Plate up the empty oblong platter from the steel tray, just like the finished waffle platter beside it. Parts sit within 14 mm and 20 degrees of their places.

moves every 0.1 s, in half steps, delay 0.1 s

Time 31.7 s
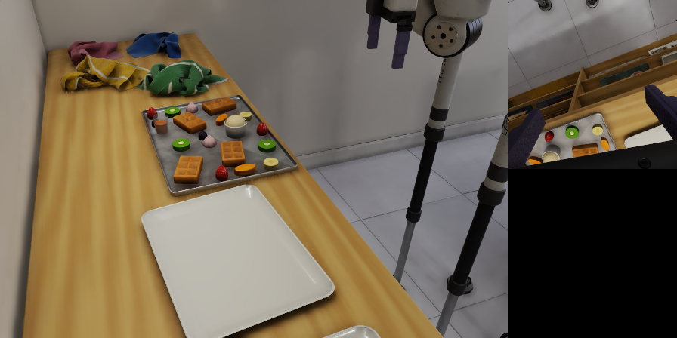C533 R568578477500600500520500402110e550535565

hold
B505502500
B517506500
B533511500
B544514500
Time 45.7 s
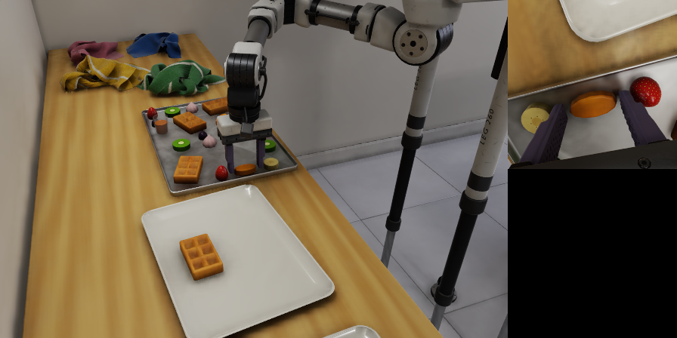C533 R496640468500600500405500468058e519569555

hold
hold
R500500500500500500496
hold
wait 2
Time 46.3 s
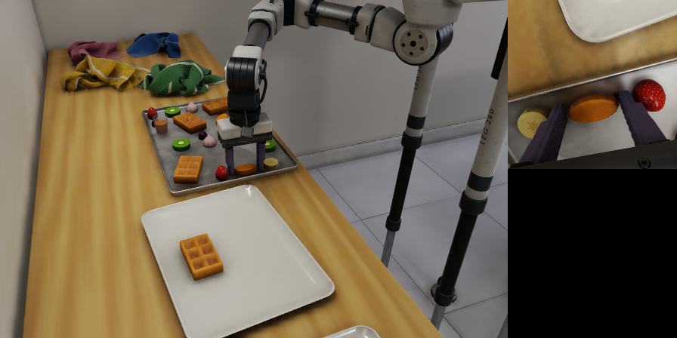C533 R496641469500600500405500468058e519570555

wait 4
R500500500500500500497
R500500500500500500497
R500500500500500500497
hold
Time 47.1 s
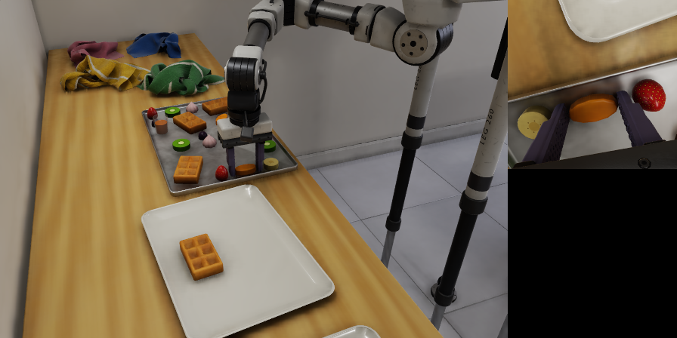C533 R496641469500600500405500468052e519570555

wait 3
R500490500
R500480497
R502468484500506500500
R505462469500516500500
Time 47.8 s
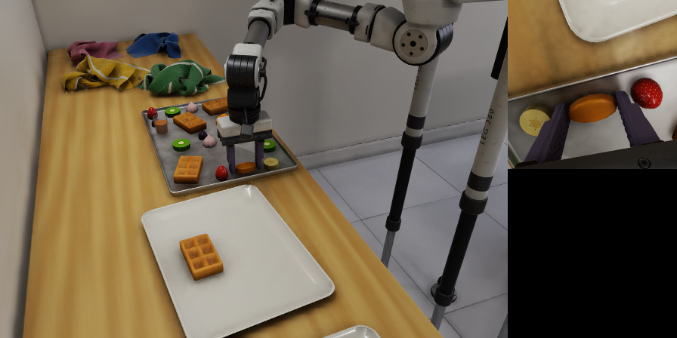C533 R496638468500600500405500468051e519568554

R505462447500526500500
R507472431500534500500e472490443
R508482420500536500500e468494431
R508486420500538500500e470496428
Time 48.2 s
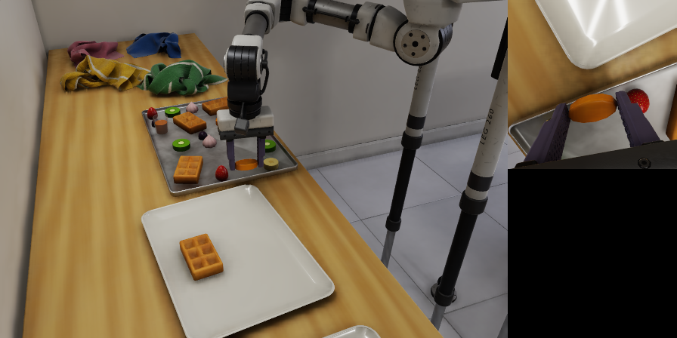C533 R496632459500600500401500484051e515565547

R508490420500538500500
R509492418498536499500
R509496418499536502500
R509496418499536502500
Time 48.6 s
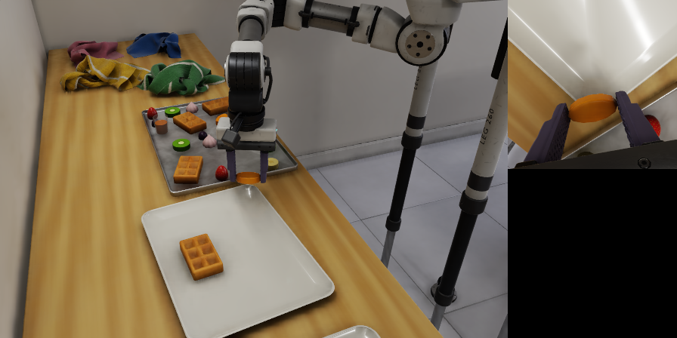C533 R498629440501600500401501514051e508564527

R508498420500538500500
R508498420498538499500
R509500418499538502500
R509502418499536502500
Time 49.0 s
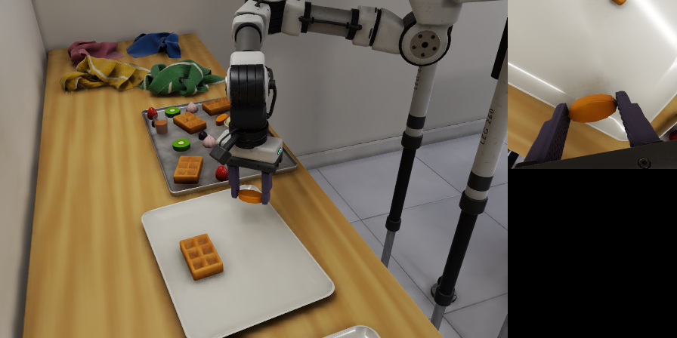C533 R500629425501600500407500537051e506564515

R509502418500536500500
R508504420500536500500
R508506420499536502500
R508508420499538502500
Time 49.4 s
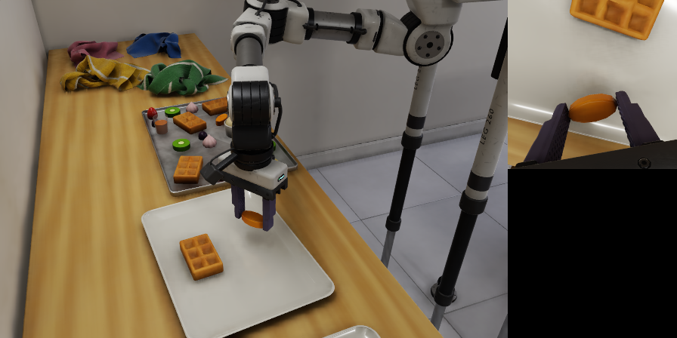C533 R501629408500600501420500560051e506564498

R508510420500538500500
R508512420500536500500
R508514427499536502500
R507516439499536502500
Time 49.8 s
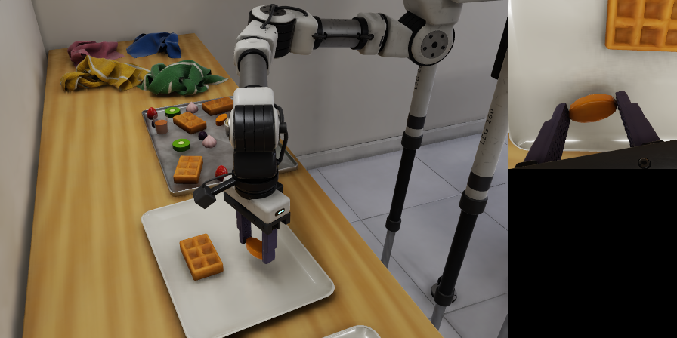C533 R503631392501600501439500579051e509566481

R504518459499530502500
R502516477500522500500
R500510490
hold
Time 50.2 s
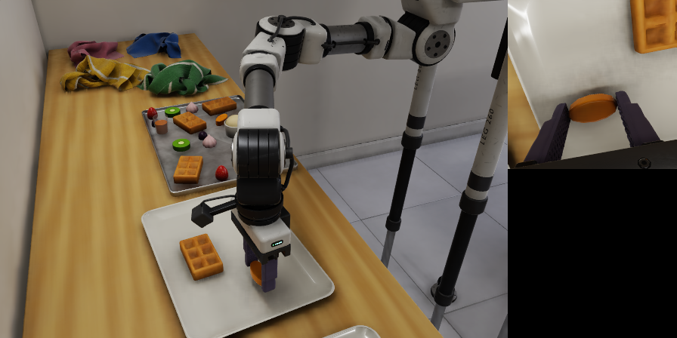C533 R504635382500600501457500590051e513568472

R500500500499500502500
hold
hold
R499512502
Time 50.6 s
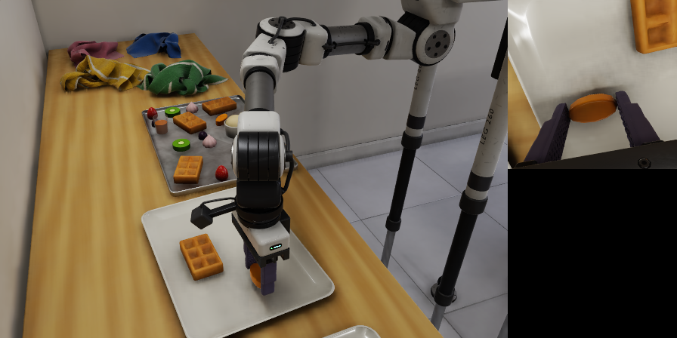C533 R503635382500600500459500591051e513569471

R497524500
R497526500
R498516499498500499507
R500508500
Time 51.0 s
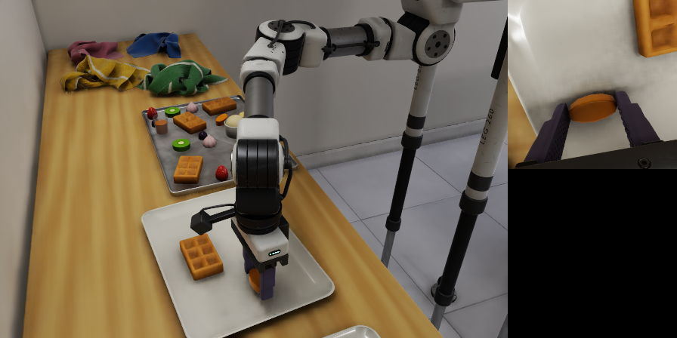C533 R503639382500600500458500591051e513570471

R500502500500500500500
hold
hold
hold
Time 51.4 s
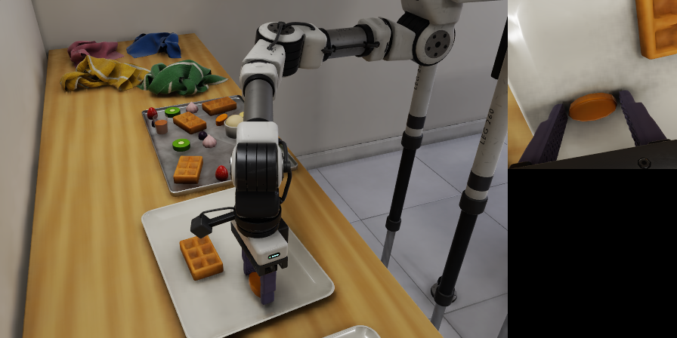C533 R503640382500600500458500591058e512571471

R500488503
R500472503
R499448509500496500500
R496432519500494500500
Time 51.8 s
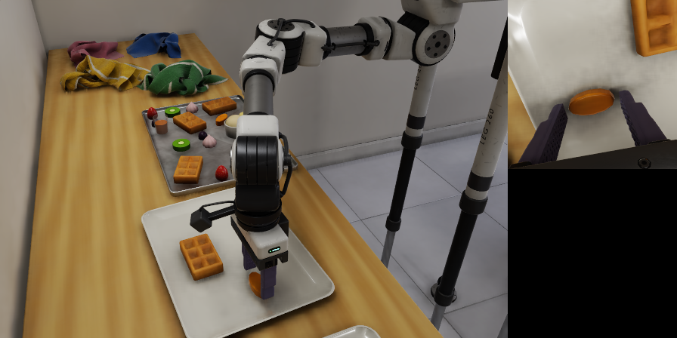C533 R503634382500600500458500591058e512568472

R489430551500490500500
R485444580500486500500
R480458601500486500500
R479468605501486498477
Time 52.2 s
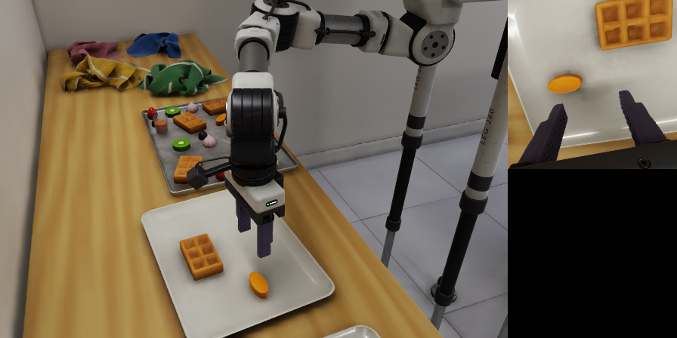C533 R501623394499600500451500587058e510562482

R481474607501486498500
R480478608501484498500
R481482609500484500500
R481486609501486498500e503500607
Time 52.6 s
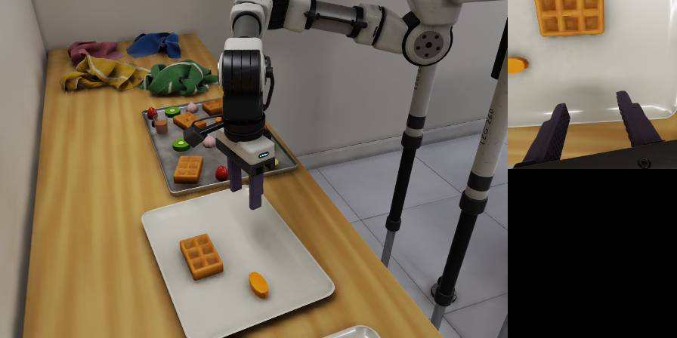C533 R497618419500600500441500581039e507557510

R480488608501486498500
R479488610501486498500
R480490611500484500500
R480492611500484500500
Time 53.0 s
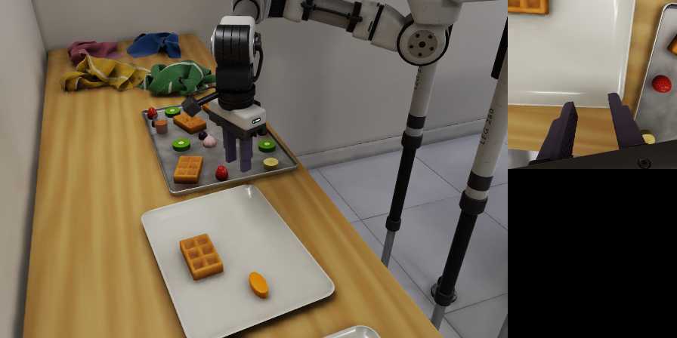C533 R493615439500600500434500575035e509557526

R480496608501486498500
R480496608501486498500
R480498611501486498500
R480498611502486501500
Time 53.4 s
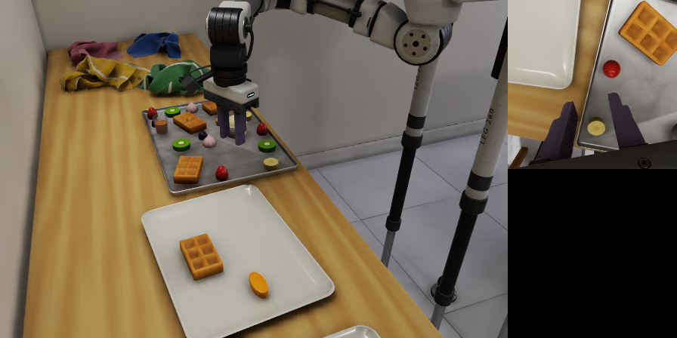C533 R489614462500600499426501567035e516557546

R480500611502486501500
R480502611500484500500
R480506611501484498500
R479508610501486498500e553520564
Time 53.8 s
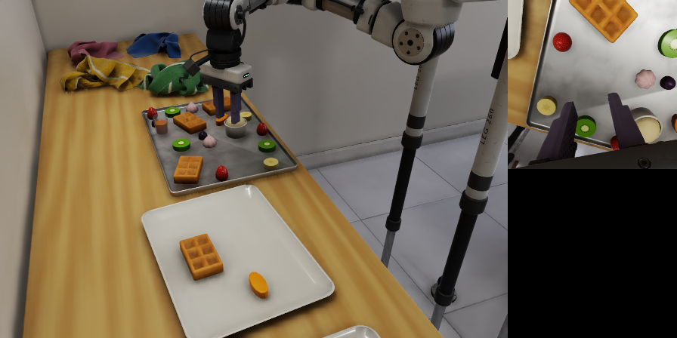C533 R485614485500600499419500559035e527559563

R480510608500486500500e553524560
R481512609502486501500
R481516609502486501500
R480522608501486498500
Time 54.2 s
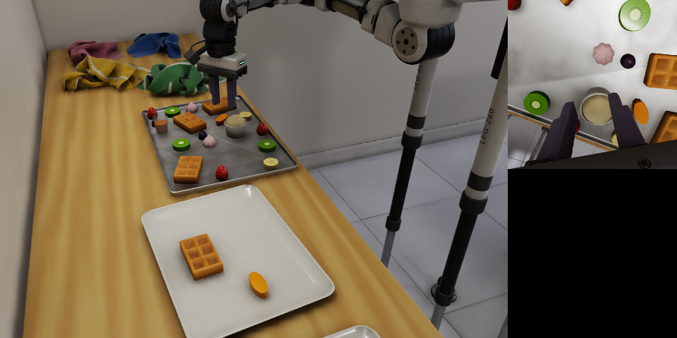C533 R481617510500600500413500549035e541564578

R481532604501486498500
R483544596500486500500
R489558571502488501500
R494568543502490501500
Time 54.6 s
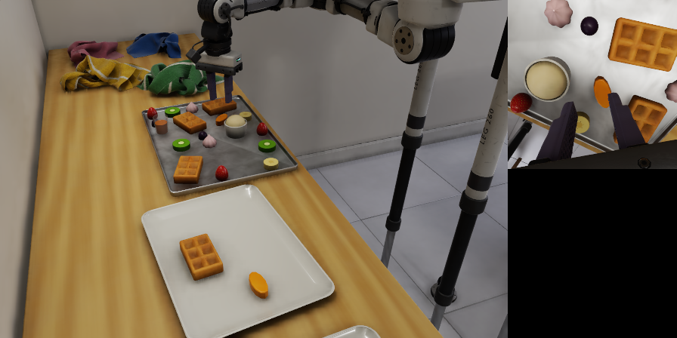C533 R478624528500600499409500542035e548568584

R496558517
R498540506
R500518500500500500500
hold
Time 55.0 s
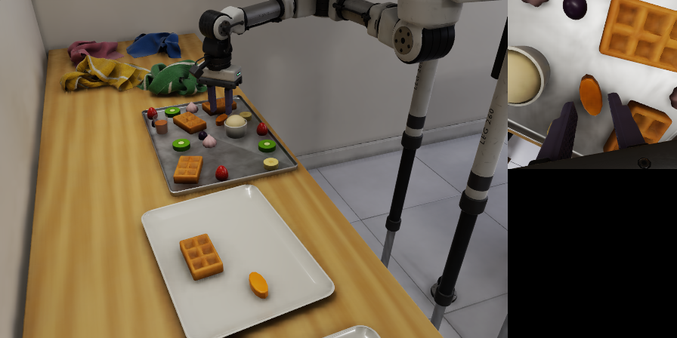C533 R477635532500600500408500538035e550573585

hold
R500516497
R501530496500498500500
R501532496
R501520498
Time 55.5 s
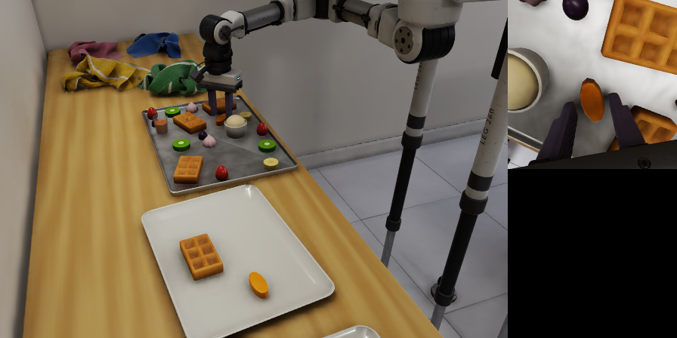C533 R477639531500600500407500538035e550576585

R501510498
hold
hold
R500500500500500500493
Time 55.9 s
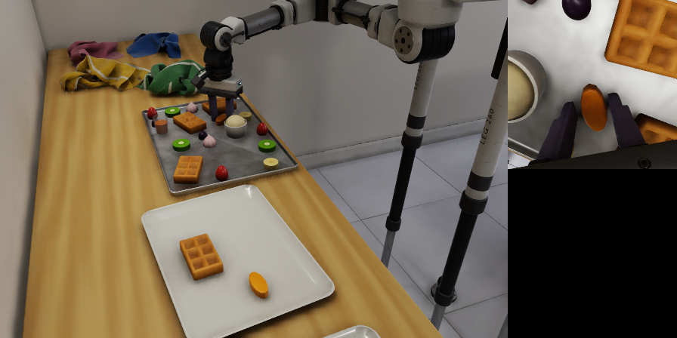C533 R478641531500600500407500538035e550576585

hold
hold
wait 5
R499500502500500500497
R499500502500500500497
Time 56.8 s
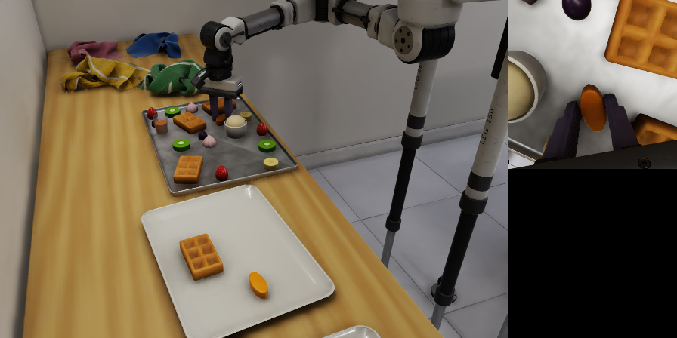C533 R478641531500600500407500538028e550576585

R500500500
hold
hold
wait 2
R500488500
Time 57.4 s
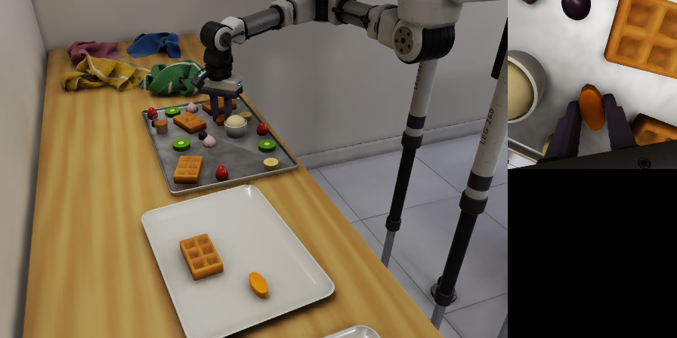C533 R477641531500600500407500538026e550576585

R501472498
R501446488500496500500
R502428472500492500500e489474492
R506426446500486500500e477472484
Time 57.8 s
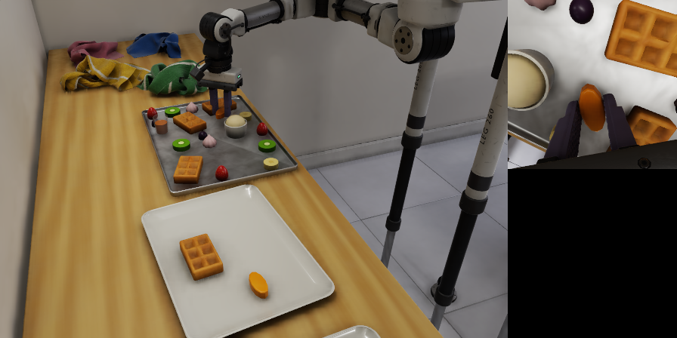C533 R478633529500600500407500536026e550573585

R509436421500484500500
R513452402500482500500
R515466393500480500500
R514478390500480500500
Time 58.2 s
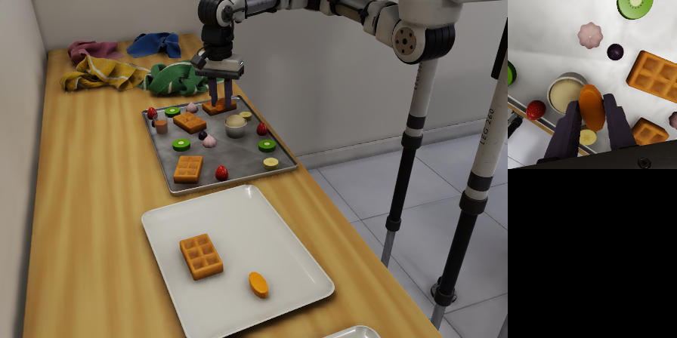C533 R480621512500600500403500525026e543567580

R512486389500482500500
R514494387500482500500
R515500386498482499500
R515504386498480499500
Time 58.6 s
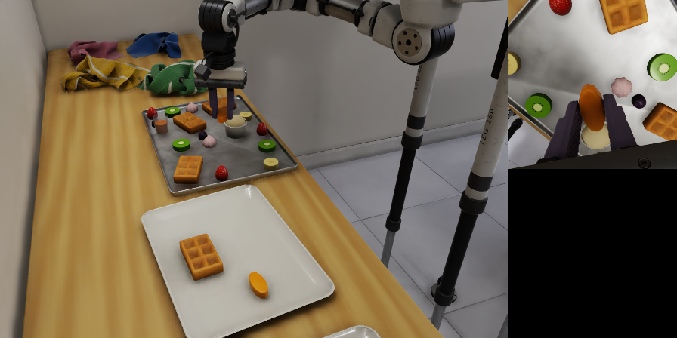C533 R483618489500600501401500511026e530564569

R514506387500480500500
R515508388500482500500
R515510388500482500500
R515512388499482502500
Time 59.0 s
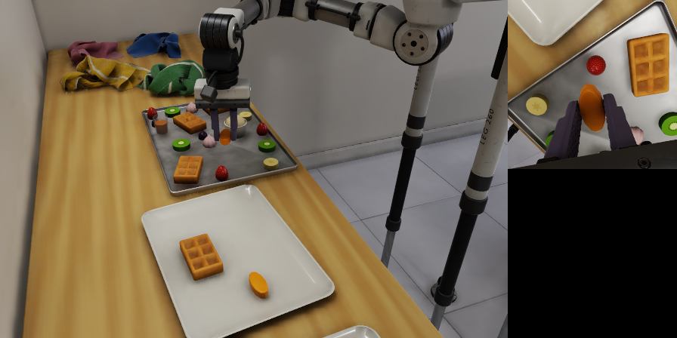C533 R486620466500600500400500498026e518564553

R514516387499480502500
R514518390500480500500
R514520390498480499500e470516403
R514522390498482499500e476522402
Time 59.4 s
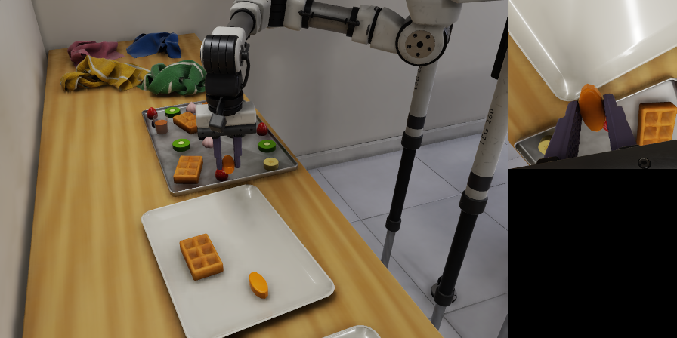C533 R488623443500600501401500484026e510565534

R514524390499482502500
R514526390499482502500
R515530393499482502500
R515532403500480500500
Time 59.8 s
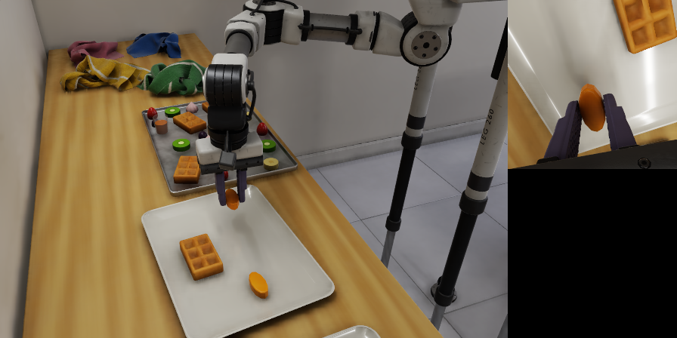C533 R491628420500600500404500471026e505569512

R513532416500480500500
R507528441500484500500
R503522468499490502500
R501512488
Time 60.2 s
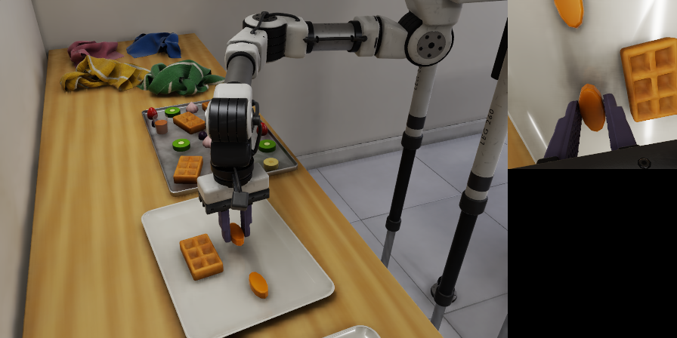C533 R493634405500600501409501460026e506572495

hold
hold
hold
R502512497
R503524495500498500500
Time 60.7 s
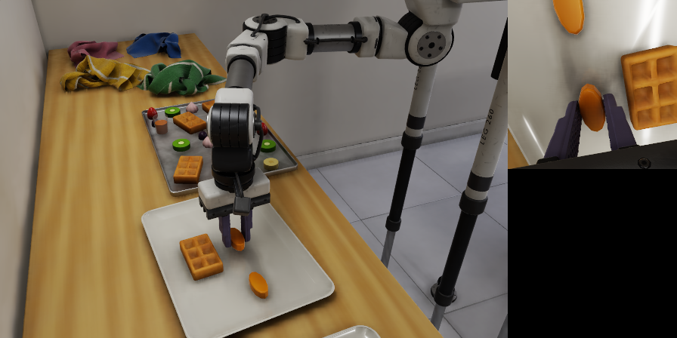C533 R493635404500600500409500459026e506573494

R503526495
R501516498500500500507
hold
hold
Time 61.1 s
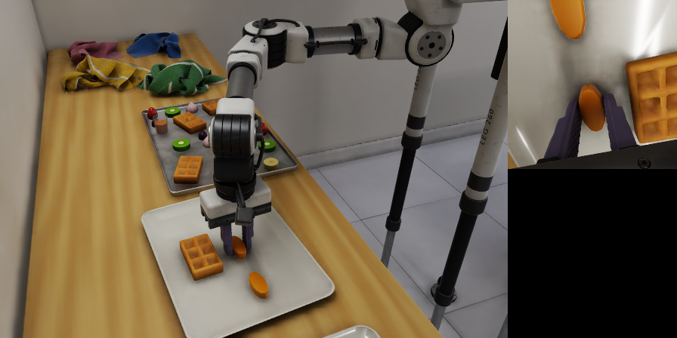C533 R494640403500600500409500458026e506575493

R500500500
hold
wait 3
R500488500
R499474504
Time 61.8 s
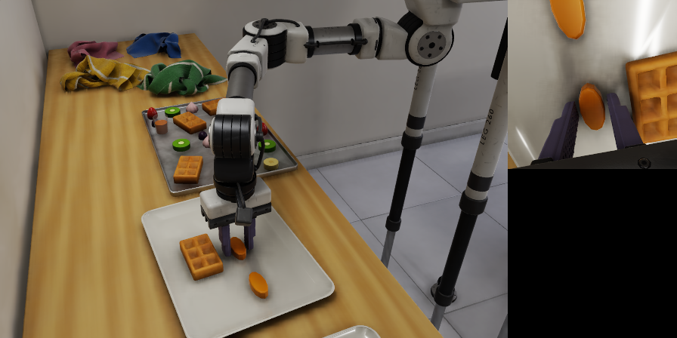C533 R494640403500600500409500458033e506575493

R493456520500506500500
R486446541498512499500
R476448569498520499500
R473458591500526500540
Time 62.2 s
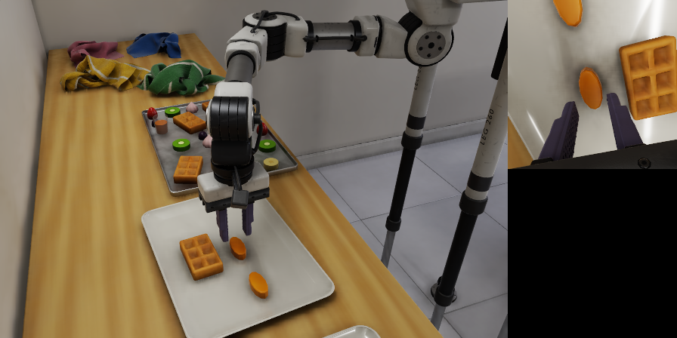C533 R492632407500600500408500462033e506571497

R468468600500530500540
R467476602501532498540
R466484603501530498540e510492593
R468486605500530500540e514496591
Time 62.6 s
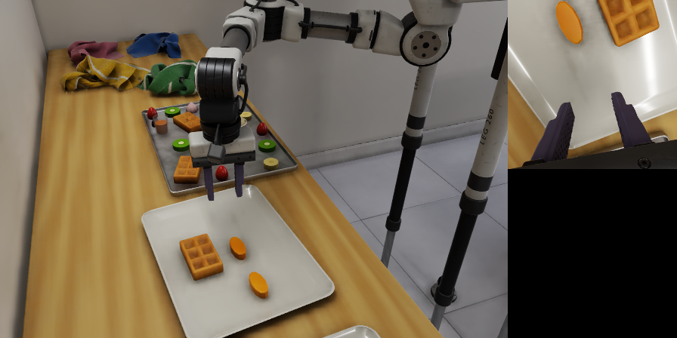C533 R486625427500600499402500481050e506567516

R468488605500530500534e518498589
R467490606501530498500
R467496606501530498500
R468498605502530501500
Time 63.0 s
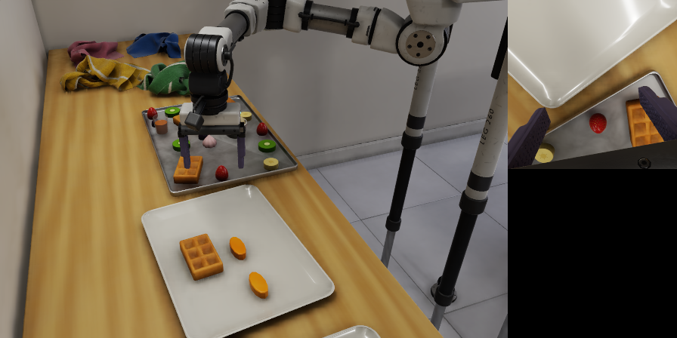C533 R479622452500600500400500505098e511566539

R468498605502530501500
R468498605500530500500
R467502606500530500500
R466504603500530500500
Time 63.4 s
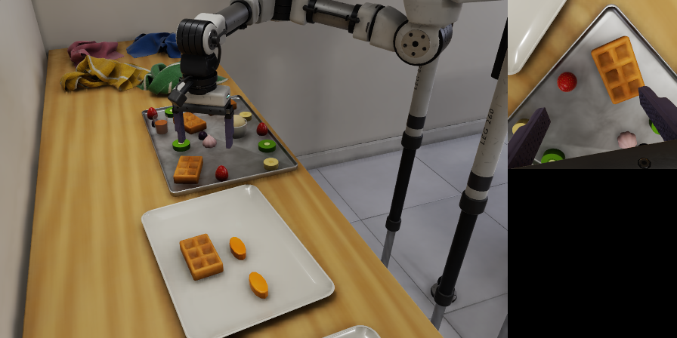C533 R473622470500600500403500524098e517565550

R466506603501530498500
R468508605501530498500
R468510607500530500500
R468512605500530500500
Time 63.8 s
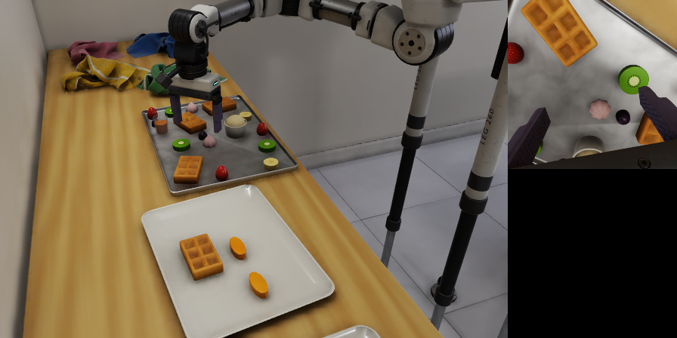C533 R466623492500600500410501544098e524566562

R468516605502530501500
R468522600502530501500e525516530
R471530592500530500500e522520525
R476534579500528500500e516520519
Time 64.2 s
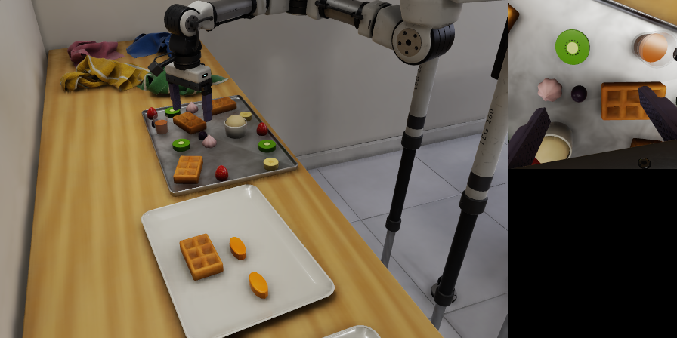C533 R460626513500600500422500563098e531568570

R484530550502524501500e509514511
R493524524502518501500e504512505
R497516508
hold
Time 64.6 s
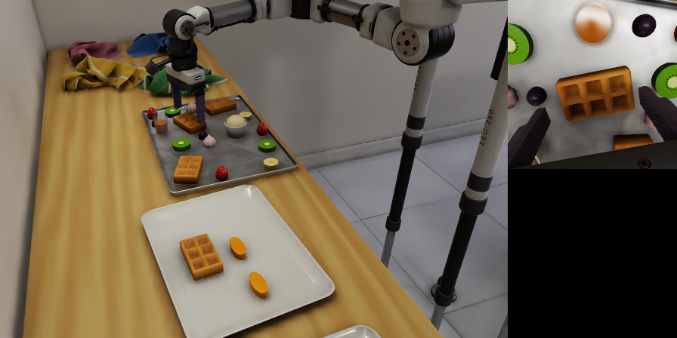C533 R456632525500600500434500575098e533571573

R500498500500500500500
hold
R500500500
R498508499
